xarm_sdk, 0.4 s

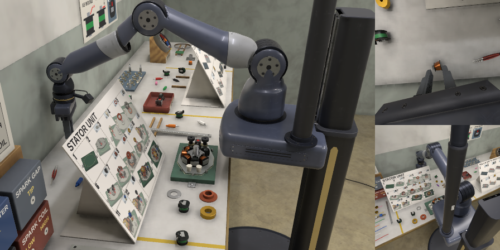R 687 107 866, 0 0 -100, -31 95 0, 25. Base. Camera 52 1118 1483, 19 -87 -46, -97 -22 2
arm.set_servo_cartesian([687.1, 107.2, 865.7, 179.8, 0.2, -161.8])
arm.set_gripper_position(196)
base.move(0.0, 0.0, 0.0)

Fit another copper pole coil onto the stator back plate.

arm.set_servo_cartesian([688.8, 108.3, 852.2, 179.7, 0.4, -161.8])
base.move(-0.2, -0.1, 0.0)
